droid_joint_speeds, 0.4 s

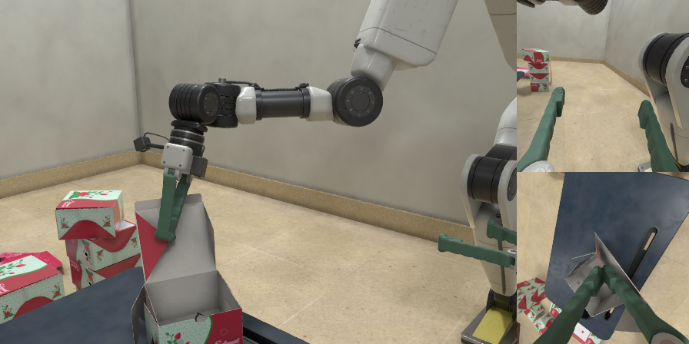R joints 67 9 41 74 -50 -77 -112, 706 -527 391, 40 6 -92, -79 -49 -37, 0. L joints 86 17 -120 74 13 42 -144, 334 -103 377, -33 -94 -7, -94 34 -3, 124. Torso joints 113. Camera 1220 135 746, -73 -62 -28, -65 76 -1

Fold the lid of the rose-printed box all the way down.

[0.32, 0.01, -0.16, -0.32, 0.65, -0.37, 0.69, 1.00, 0.00, 0.00, 0.00, 0.00, 0.00, 0.00, 0.00, 0.00, 0.000]
